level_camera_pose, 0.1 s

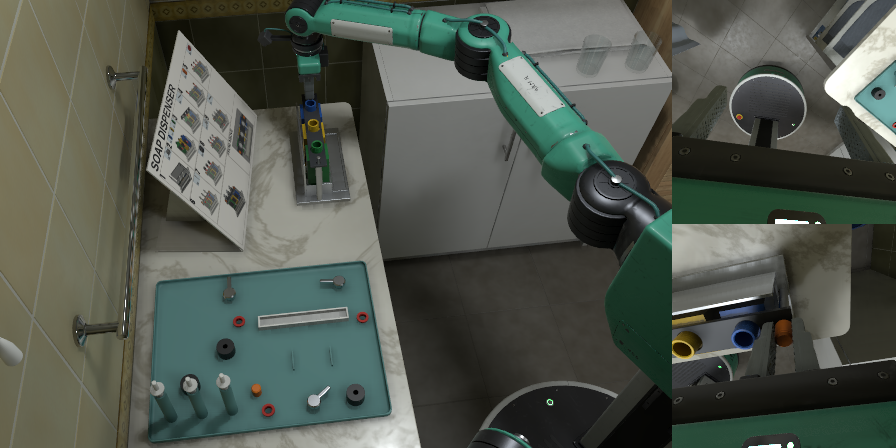R -63 1026 1175, 0 100 1, -11 -1 99, 17. L 141 814 174, 0 100 0, -57 0 83, 110. Base. Camera 1175, 0 79 61, 100 0 0
R484756544500600501489499599017 L535704294500600500443500583110 B500500500

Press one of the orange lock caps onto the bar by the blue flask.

R484757543500600501489499599008 L535704294500600500444500583110
